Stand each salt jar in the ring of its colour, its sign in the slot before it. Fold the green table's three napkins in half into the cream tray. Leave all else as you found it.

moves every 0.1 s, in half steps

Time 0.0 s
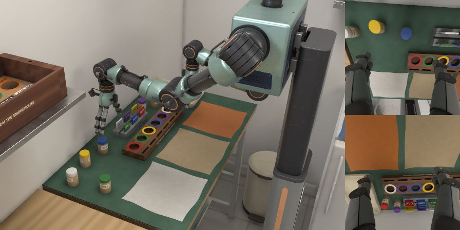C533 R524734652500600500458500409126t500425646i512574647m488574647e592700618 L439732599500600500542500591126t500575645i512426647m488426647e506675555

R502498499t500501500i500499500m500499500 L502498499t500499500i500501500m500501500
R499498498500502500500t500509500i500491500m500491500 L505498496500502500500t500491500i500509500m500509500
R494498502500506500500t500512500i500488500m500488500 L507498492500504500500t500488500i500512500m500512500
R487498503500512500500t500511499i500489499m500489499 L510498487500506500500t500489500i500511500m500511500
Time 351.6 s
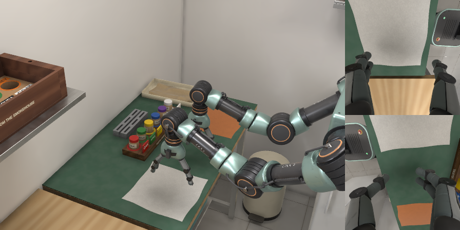C533 R529745580499600501412499548056t500463645i512536646m488536647e601707552 L504746532499600501588502452126t500575646i512426646m488426647e567708486

B470515518
B477511514
B484508509
B491505505
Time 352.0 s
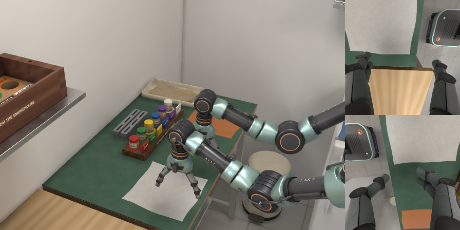C533 R531745565499600501410499544056t500463645i512536646m488536647e605707541 L509746516499600501590502456126t500575646i512426646m488426647e574708473

hold
hold
hold
hold
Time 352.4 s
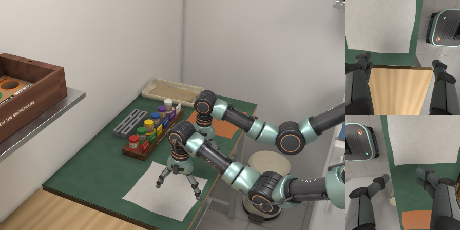C533 R531745564499600501410499544056t500463645i512536646m488536647e605707540 L509746516499600501590501456126t500575646i512426646m488426647e574708472

hold
hold
hold
hold
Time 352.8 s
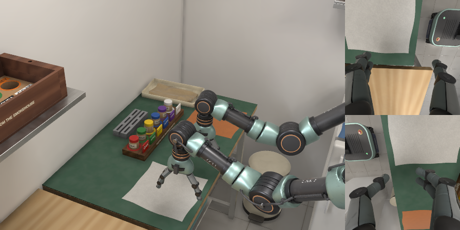C533 R532745564499600501410499544056t500463645i512536646m488536647e605707539 L509746515499600501590502456126t500575646i512426646m488426647e574708472

hold
hold
R503500498 L502500499t500496500i500504500m500504500
R503504498 L503504498t500488500i500512500m500512500
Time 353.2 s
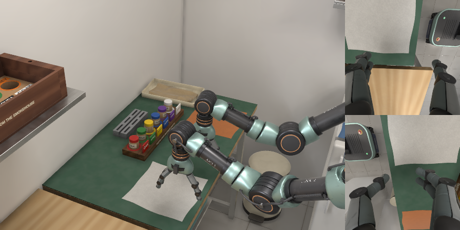C533 R531745564499600501410499544056t500463645i512536646m488536647e605707539 L509746516499600501590502456126t500574646i512427647m488428647e574708472

R502508496 L502508499i500512500
R500512497 L502512499t500491499i500511499m500510499
R500516497 L500516500t500493499i500511499m500510499
R500518497 L502518499t500494500i500512500m500511500
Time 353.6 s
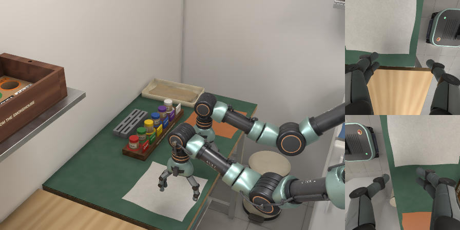C533 R531748564499600501410499544056t500463645i512536646m488536647e606708539 L509748516499600501590502456103t500561646i512441646m488441647e574709472

R502520496 L500518500t500494500i500513500m500512500
R502520496 L502518499t500493500i500513500m500512500
R502520496 L502520499t500492500i500512500m500512500
R502518496 L500520500t500492500i500505500m500511500
